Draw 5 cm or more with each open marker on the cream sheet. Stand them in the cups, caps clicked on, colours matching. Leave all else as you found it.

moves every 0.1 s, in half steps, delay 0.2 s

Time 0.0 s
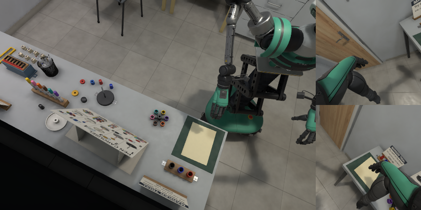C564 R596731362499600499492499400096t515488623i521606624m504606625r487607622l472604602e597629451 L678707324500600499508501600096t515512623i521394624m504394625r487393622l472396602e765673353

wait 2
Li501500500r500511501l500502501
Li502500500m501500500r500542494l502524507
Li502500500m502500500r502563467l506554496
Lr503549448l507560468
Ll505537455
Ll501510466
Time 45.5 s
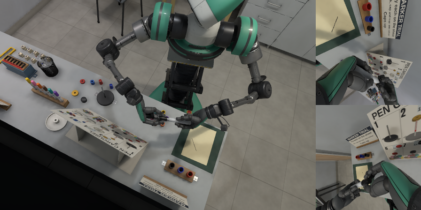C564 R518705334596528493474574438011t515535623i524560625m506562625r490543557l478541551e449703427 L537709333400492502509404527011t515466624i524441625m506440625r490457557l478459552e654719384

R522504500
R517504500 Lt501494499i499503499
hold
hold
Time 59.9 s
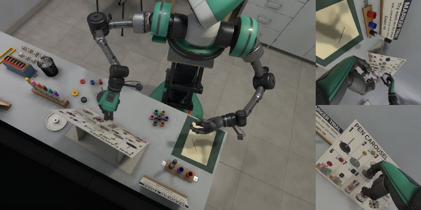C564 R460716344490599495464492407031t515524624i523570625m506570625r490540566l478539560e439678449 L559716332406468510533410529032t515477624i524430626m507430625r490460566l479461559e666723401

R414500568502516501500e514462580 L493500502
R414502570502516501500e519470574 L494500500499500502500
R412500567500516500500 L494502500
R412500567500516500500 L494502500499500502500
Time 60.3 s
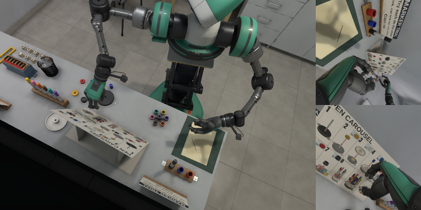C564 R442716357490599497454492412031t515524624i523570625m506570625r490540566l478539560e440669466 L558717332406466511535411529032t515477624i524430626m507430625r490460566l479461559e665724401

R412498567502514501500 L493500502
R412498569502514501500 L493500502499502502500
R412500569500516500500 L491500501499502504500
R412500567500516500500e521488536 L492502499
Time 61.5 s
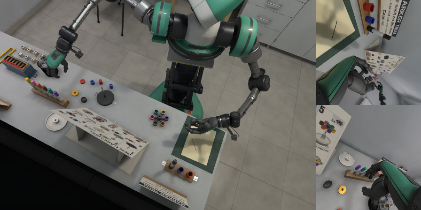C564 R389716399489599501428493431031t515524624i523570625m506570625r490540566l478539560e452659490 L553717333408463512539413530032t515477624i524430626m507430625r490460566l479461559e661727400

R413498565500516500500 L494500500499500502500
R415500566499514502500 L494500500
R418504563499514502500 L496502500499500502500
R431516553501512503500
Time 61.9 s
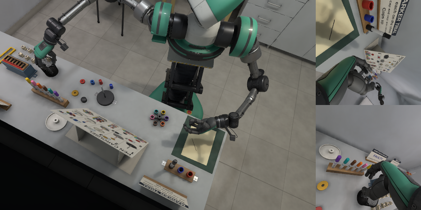C564 R371716413489599503421493439031t515524624i523570625m506570625r490540566l478539560e451660489 L552718333409462513540413530032t515477624i524430626m507430625r490460566l479461559e660728400

R449530538502510501500
R468538522
R486534510
R495522502
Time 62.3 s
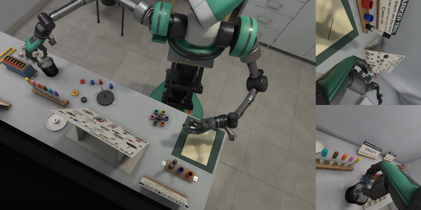C564 R354719426489599504415493447031t515524624i523570625m506570625r490540566l478539560e448663485 L551718333409461514541414530032t515477624i524430626m507430625r490460566l479461559e659728400

R500510500
hold
hold
hold
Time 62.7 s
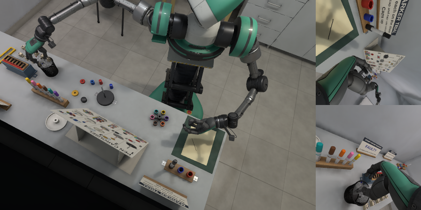C564 R352724427489599504415493448031t515524624i523570625m506570625r490540566l478539560e447664484 L551718333409461514541414530032t515477624i524430626m507430625r490460566l479461559e659728400

R498508499504500501500
R496518499506500502500
R495536496510500502500
R493546497514502503500t500502500i500497500m500498500
R493550497512502502500t500508500i500491500m500492500
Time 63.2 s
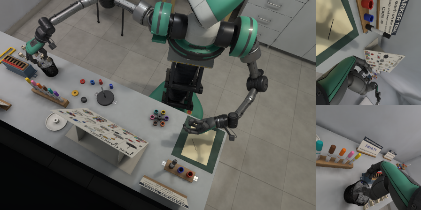C564 R352726427488599506415493448031t515524624i523570625m506570625r490540566l478539560e447664483 L551718333409461514541414530032t515477624i524430626m507430625r490460566l479461559e659728400

R493546502507500503500t500501500i500499500m500499500
R497536503t501506499i500498499m500497499r500500499l501501498
R498524506t500502500i500495500m500496500r500500501l501500500
R499512502t500503500i500496500m500496500r500500501
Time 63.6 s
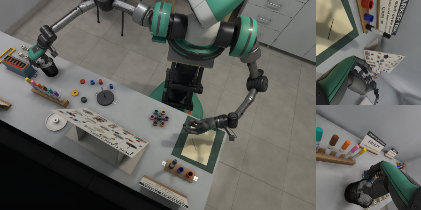C564 R350735427487598514415496448022t515528624i524565626m506566625r490540566l478539560e444666478 L551718333409461514541414530032t515477624i524430626m507430625r490460566l479461559e659728400

Rt500502500i500496500m500496500l500500501
R500500500t500503500i500497500m500497500
Ri500498500
Rt500499500m500501500
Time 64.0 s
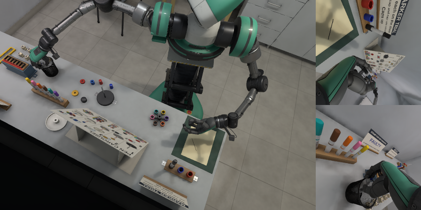C564 R350739427487598514415496448016t515531624i524561625m506562625r490540566l479539560e444667477 L551718333409461514541414530032t515477624i524430626m507430625r490460566l479461559e659728400

Rt500503499i500498499m500499499r500500498l500500498
R500500500t500503499i500499499r500500497
R500496500t501505499i500498499m500498499l500500497e502506505
R501486498t501505499i499497500m500498500r500500497
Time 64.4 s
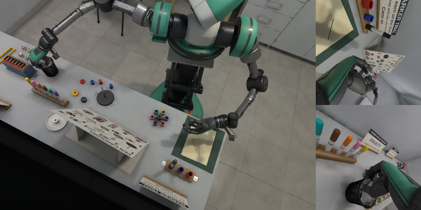C564 R350739427487598514415496448014t515531624i524560625m506561625r490540566l479539559e444667478 L551718333409461514541414530032t515477624i524430626m507430625r490460566l479461559e659728400

R503468497t501506498i499496499m500497499r500500497l501501498
R503446497t501507498m500496499r500500497l501501498
R506424496r500500497l501501498
R507406494i499496499r500500497l500500498
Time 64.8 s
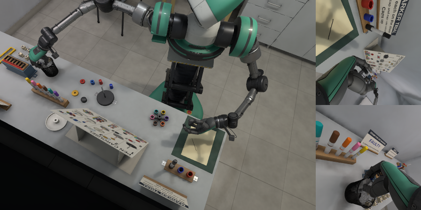C564 R350737427487598514415496448012t515533624i524560625m506560625r490540563l479539556e444667479 L551718333409461514541414530032t515477624i524430626m507430625r490460566l479461559e659728400

R511400489501500498500l500500498
R518404486500500496500r500501497l500500498
R534424472497500492500t500509498l500501498
R554448459495500485500t501510497i500495498m500496498
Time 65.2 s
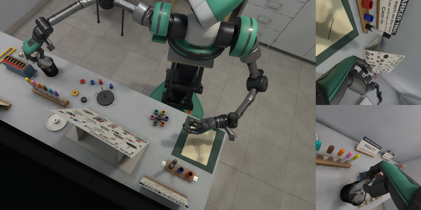C564 R351721426487598514415496448011t515533624i523559625m506559625r491540559l479540554e446664481 L551718333409461514541414530032t515477624i524430626m507430625r490460566l479461559e659728400

R569468447494502481500t501511497i499494498m500495498r499501499l500501499
R580480442493502478500
R585486438494502476500t501511497r499501499
R588488437492500476500r500501499
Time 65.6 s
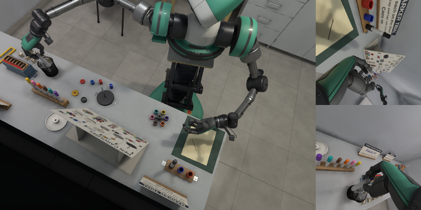C564 R362707418495599511414502448011t515533624i524559625m506559625r490541557l478541551e447662482 L551718333409461514541414530032t515477624i524430626m507430625r490460566l479461559e659728400

R589488435492500476500
R588488437492502476500
R586488436492502476500
R586490436492502476500
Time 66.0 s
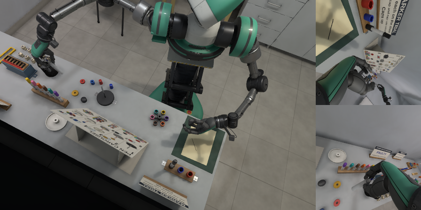C564 R380704405511599506415513448011t515534624i523559625m507559625r490542556l478542551e447661482 L551718333409461514541414530032t515477624i524430626m507430625r490460566l479461559e659728400

R586490436493500474500e487518478
R588488437494500476500
R588490437494500476500t501509497i500495498
R586490436494502476500t500508498i500496499m499496499
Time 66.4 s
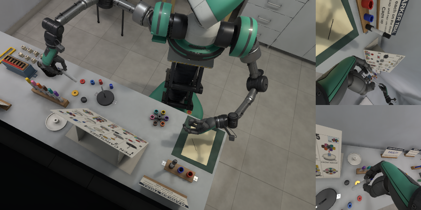C564 R398702392528596500418524449011t515534624i523559625m507559625r490543556l478542551e445663479 L551718333409461514541414530032t515477624i524430626m507430625r490460566l479461559e659728400

R586490436492502476500t501509497m499495498
R586490436492502476500t500507498m500496498
R587490439492502476500t501508497
R589490440492500476500t500507498m500497499
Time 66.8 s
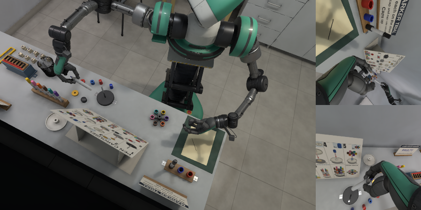C564 R417700379543590496422535448011t515533624i524559625m506559625r490543556l478542551e442665473 L551718333409461514541414530032t515477624i524430626m507430625r490460566l479461559e659728400

R590494442492500476500
R593498447492502476500
R596502455492502476500t501508498 L490498503
R598504460492502476500 L476494506
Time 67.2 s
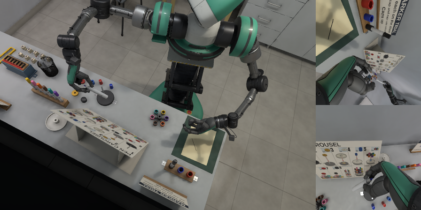C564 R433698368556583492427543446011t515533624i524559625m506559625r490543556l478542551e440668466 L551718333409461514541414530032t515477624i524430626m507430625r490460566l479461559e659728400

R602508462492500476500 L454490508
R601508464491500477500i499495499m500496498 L434486511
R601508464492502476500t501507498 L431486512
R600508463494502476500t501508498 L446490512
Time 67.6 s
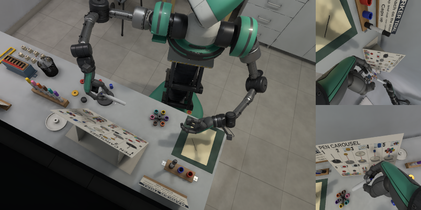C564 R456698357570570486436553444011t515533624i524559625m506559625r490543556l478542551e439670462 L547717334409461514541414530032t515477624i524430626m507430625r490460566l479461559e657729399

R602510462494502476500t501510497i498495498m500496498 L470494506
R604508462491502477500t501509498i499496498 L489496502
R601508464491502477500t501508498m500497499
R596508466491502477500
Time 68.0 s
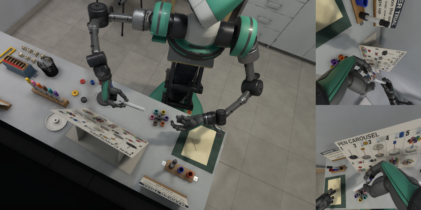C564 R477700349580557483445560442010t515533624i524558626m506559624r490543556l478542551e439673456 L535715336409461514541414530032t515477624i524430626m507430625r490460566l479461559e651730395

R580506470494502481500t501510497m500496499 L500500500
R557504479495500485500t501508498m500497499
R533502487497500492500
R514500497
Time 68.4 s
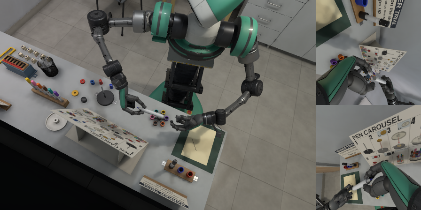C564 R495701343587545479453564440011t515533624i524559625m506559625r490543556l478542551e439678448 L535715336409461514541414530032t515477624i524430626m507430625r490460566l479461559e651730394

hold
hold
hold
Rt501506498i499497499 L497498501
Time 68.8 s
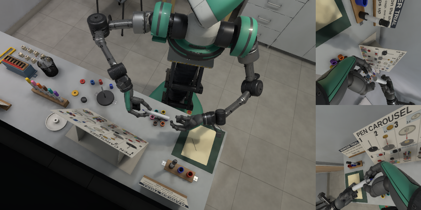C564 R501701341589540478456565439011t515533624i524559625m506559625r490543556l478542551e439679445 L535715336409461514541414530032t515477624i524430626m507430625r490460566l479461559e651730394

R500500500 L494494500499500497500
R503500499t501505498m500498499r500500501l500500501 L487488499500500494500
R504500500t501505499 L481484499498500493500
R511504498i499498499r500500502 L476484502498500493500
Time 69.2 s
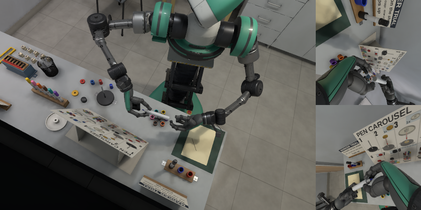C564 R501701341589540478456565439011t515533624i524559625m506559625r490543556l478542551e439679445 L535715336409461514541414530032t515477624i524430626m507430625r490460566l479461559e651729394

R518506498t501505499l501499501 L475484503t500497500i499505499m500502500
R527510497l501499501e501502487 L473486505t500492500i499507499m500508500
R532512495m500499500r500499501e502502484 L473488505t500489500i500506500m500511500e486494482
R533512493t500504499l500500501 L473490505501502498500t500496500i500504500m500505500e485494484
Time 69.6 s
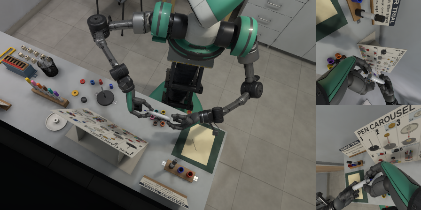C564 R504702340589540478456565439011t516533624i524559625m506559624r490542558l478541552e439680444 L529711336407466514537412531028t515475624i524433625m507431625r490460566l479461559e648727390

R530510494 L475488503t500496500i500504500m500504500e484494485
R522510498m500498499r500500501 L481492504500500500500i500501500m500501500
R515506499i500498500 L488494504t500493498i500503499m500503499r500500497l500500498
R508502501 Ll501500497
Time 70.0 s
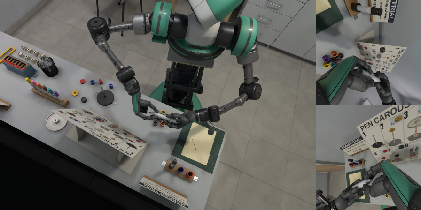C564 R510705339589540479456565438012t516533624i523559625m506559625r490541559l478541553e440681441 L524709337407466515537412530014t515468625i524438625m507439625r490460566l479461559e645727387

R504502500 L497496501t500493498i499504499m499504499r500500497
Ri499497499 Lr500500497l501499498
Rt500506498 Lt500495499m500504499r500500497l500500498
Rm500498499r500501499 L497498501r500500497l500500498
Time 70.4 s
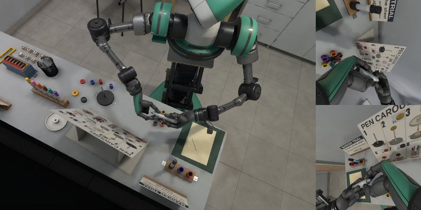C564 R511705339589540478456565439011t516533624i524559625m506559624r490542559l478541554e440682439 L523709337407466514537412531011t515466624i524439625m506440625r490460563l479461556e644727386

Rt500503500i500498500m500499500r500500499 Lr500500497l500500498
R504500501t500499500i501500500m500499500r500499500 L499498502
Rt500499500i500501500m500501500r500499501
R504502501t500498500i500502500m500502500 Lt501494498r499499499l500499499
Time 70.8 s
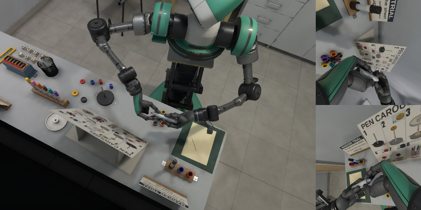C564 R511705339589540478456565439012t515533624i524559626m506559625r490542559l478541554e440682439 L523709337407466514537412531011t515466624i523439625m506441625r490460559l479460554e644727386

R500500500t500498500i500503500m500503500 L500500500
R491496501t500497500i500503500m500503500 L504500500
R477490504t500492500i500509500m500508500r500500502l500500502 L511504498r500498499
R460484509t500494500m500508500r500499503l500499504 L525508497
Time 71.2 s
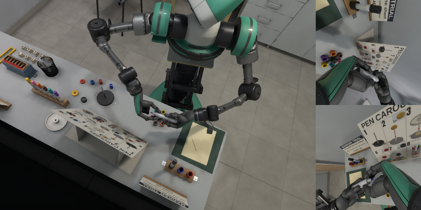C564 R511706339589540479456565439017t515530624i524562626m506562625r490541560l478541554e440682439 L523709337407466514537412531011t515466624i523439625m506441625r490459558l478459553e644727386

R449488517503504503500t500497500i500504500m500505501r500498503 L534514494498502495500
R442498529508510507500t500497500i500503500m500504501r500499503l501499503 L541518494492504488500
R441516544514516514500l501499502 L541522492487508478500
R441532555521524519500r500500502 L540524491479510466500
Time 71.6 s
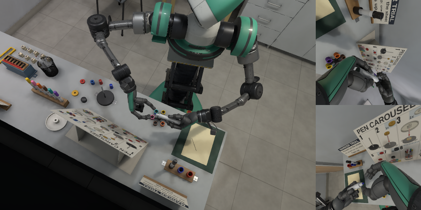C564 R503703341588542477454565440030t515524624i524570626m506570625r490540563l478540557e439680444 L528711336406468515535412531011t515466624i523439625m506441625r490458557l478459552e647727388

R442544562525528524500r500500502l500500501 L537526493473514458500
R445550567527530525500r500501501 L534526494470516454500
R444552569529530526500 L534524494471516453500
R445552567529530526500 L535518492471516453500
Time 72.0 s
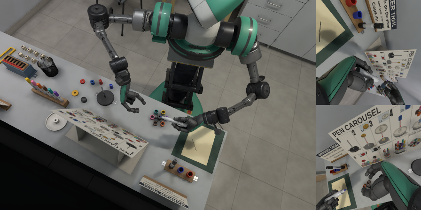C564 R492710350579554471439566456035t515522624i524572626m506572626r490539565l479539559e439675455 L535716335403490524520411541011t515466624i523439625m506441625r490458557l478459552e653721385

R445550567528530528500 L539514493472516451500
R447548567528530528500 L541510494470516450500
R446544569527530525500 L543506495469516452500
R446540574527530525500 L540506496471516453500
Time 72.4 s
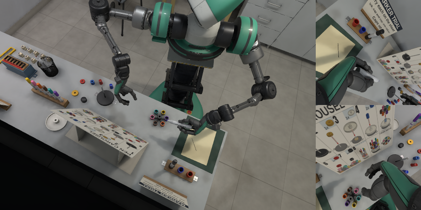C564 R479722366558575468419557487035t515522624i524572626m506572626r490540566l479539559e440670463 L544723334411532533493420560011t515466624i523439625m506441625r490458557l478459552e654712379

R448538576529530526500 L540508496471516453500
R449534577529530526500 L540508496469516452500e497460480
R449534577529530526500 L540508496469516452500e496460481
R449534579528530528500 L539508498472516451500
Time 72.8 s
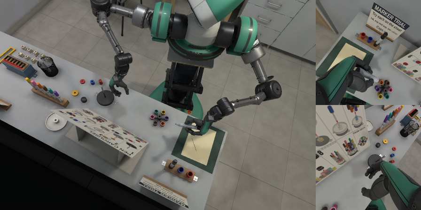C564 R467731381537589474410542515035t515522624i524572626m506572626r490540566l479539559e441667468 L553726333432566531477440577011t515466624i523439625m506441625r490458557l478459552e655704374

R447534578528530528500e502500507 L539510500472516451500
R448534576527530525500 L539512500471516453500
R452538571526528523500 L537512499471516453500
R457540563524526522500 L537512499471516453500
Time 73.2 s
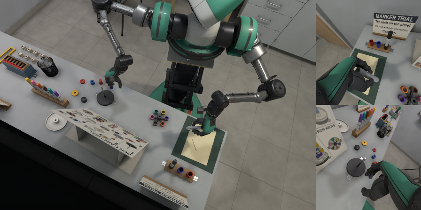C564 R457737395518597484410523537035t515522624i524572626m506572626r490540566l479539559e442665470 L561728332458588522471463588011t515466624i523439625m506441625r490458557l478459552e654698371

R467540547519520518500 L532520499473514458500e492482493
R481536527511512511500 L525528501480510467500
R491526512 L517530500487506478500
L508530501
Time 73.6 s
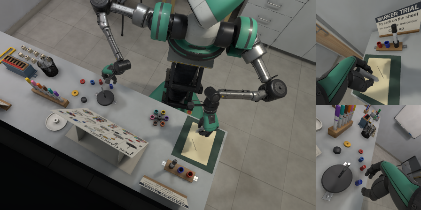C564 R447745409502600497416503555035t515522624i524572626m506572626r490540566l479539559e441665469 L570732331490599506473491596011t515466624i523439625m506441625r490458557l478459552e652694369

R499502502502500501500 L504520501497502497500
hold
L500502500500500500500
hold
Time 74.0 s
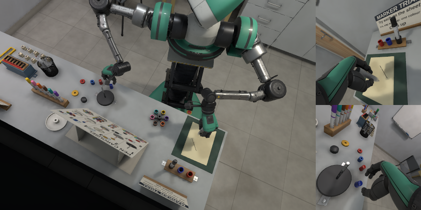C564 R446749410500600500418500557035t515522624i524572626m506572626r490540566l479539559e441666468 L573738331500600500476500597011t515466624i523439625m506441625r490458557l478459552e652695369

hold
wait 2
R501506498 L502506501499500502500
R500516496 L503516499500500504500
R498530493 L503528499500500506500
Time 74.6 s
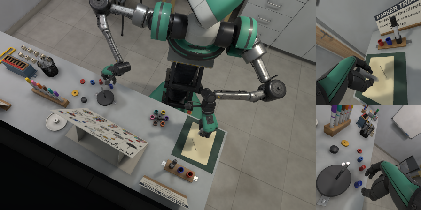C564 R446749410500600500418500557035t515522624i524572626m506572626r490540566l479539559e441666468 L573738331500600500475500597011t515466624i523439625m506441625r490458557l478459552e652695369

R498538493 L503534497500500506500
R498544495 L503534497
R499542497t500502500i500496500m500497500 L503530493501500503500t500495499
R500534500t500508500i500491500m500491500 L504522489499500502500
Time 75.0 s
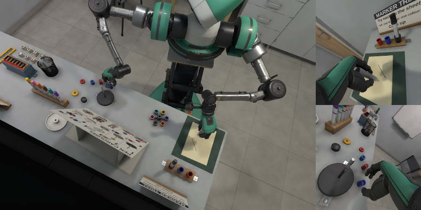C564 R446754409500600500418500557035t515522624i524572626m506572626r490540566l479539559e440669465 L573743331496600500476499597011t515466624i523439625m506441625r490458557l478459552e653697371

R500522500t500512500i500489500m500488500 L505516482
R500512500i500494500m500494500 L508510473
Rt500504500i499496500m500496500 L510508463e501492498
Rt500499499i499498499m500498499 L512506457
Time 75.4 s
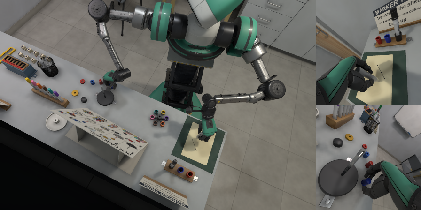C564 R445761409500600500418500557020t515529624i524564626m506564626r490540566l479539559e439673462 L574747328495600500476499597011t515467624i523440625m506441625r490458557l478459552e654699372

Rt500503498i499496498m500495498r500500499l500500499 L511502453
Rt501506498r500500497l501500497 L511502453
Ri500498500m500497499 L511502453
Rm500498499r500500497l501500497 L512500457
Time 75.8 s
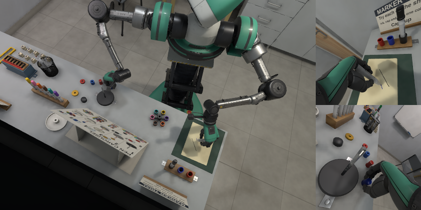C564 R445762409500600500418500557014t515531624i523560625m506560625r490540565l479539559e439673462 L576748320495600500476498597012t514468624i523440625m506441625r490458557l478459552e654697371

Rr500500497 L510500461
Rt500506499i500497499m500497499l500500498 L509500471
Rr499500497l500500498 L505500482
R500500500 L501500492
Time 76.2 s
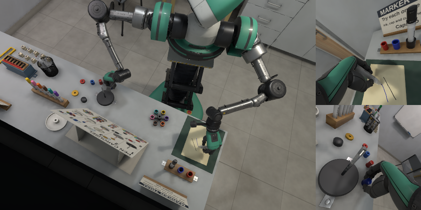C564 R445762409500600500418500557013t515532624i524560625m506560625r491540562l479539556e439673462 L578748312495600500476498597012t514467624i523440625m506441625r490458557l478459552e653697371

hold
Rr500501499l500501499
hold
L502502501
